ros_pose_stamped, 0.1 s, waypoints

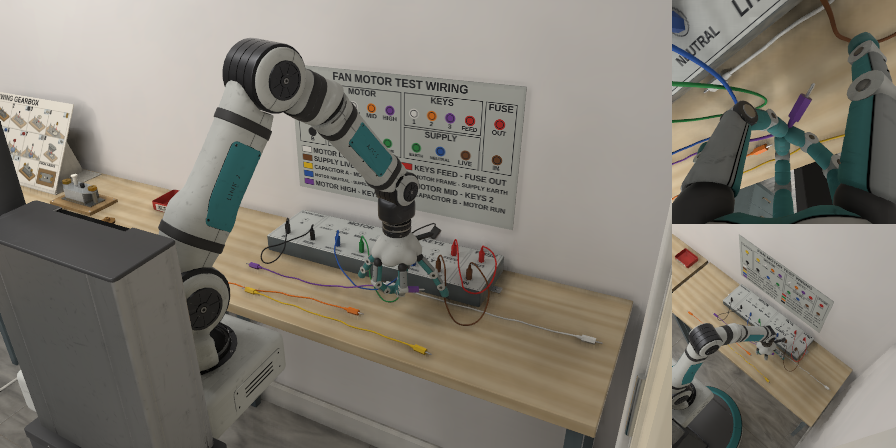R 530 -141 53, 1 0 -100, -100 -7 -1, 0, tips 0 -7 133, 97 -31 141, 5 5 133, -6 5 133, -97 -32 141. Base. Camera -489 -626 814, 75 47 -46, 50 -86 -5
pose: {position: {x: 0.5304, y: -0.1415, z: 0.0532}, orientation: {x: -0.730, y: 0.683, z: -0.002, w: 0.002}}
gripper: {position: 0.0000}
thumb: {thumb_x: 0.0000, thumb_y: -0.0068, thumb_z: 0.1328}
index: {index_x: 0.0966, index_y: -0.0313, index_z: 0.1413}
middle: {middle_x: 0.0046, middle_y: 0.0048, middle_z: 0.1333}
ring: {ring_x: -0.0057, ring_y: 0.0047, ring_z: 0.1331}
little: {little_x: -0.0973, little_y: -0.0317, little_z: 0.1411}
base: {forward: 0.0000, left: 0.0000, turn_left: 0.000}

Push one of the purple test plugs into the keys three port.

pose: {position: {x: 0.5302, y: -0.1401, z: 0.0552}, orientation: {x: -0.730, y: 0.683, z: 0.000, w: 0.002}}
gripper: {position: 0.0058}
thumb: {thumb_x: 0.0000, thumb_y: 0.0105, thumb_z: 0.1158}
index: {index_x: 0.0891, index_y: -0.0289, index_z: 0.1450}
middle: {middle_x: -0.0071, middle_y: -0.0088, middle_z: 0.1177}
ring: {ring_x: 0.0069, ring_y: -0.0097, ring_z: 0.1176}
little: {little_x: -0.0896, little_y: -0.0296, little_z: 0.1451}
base: {forward: 0.0001, left: -0.0001, turn_left: 0.001}
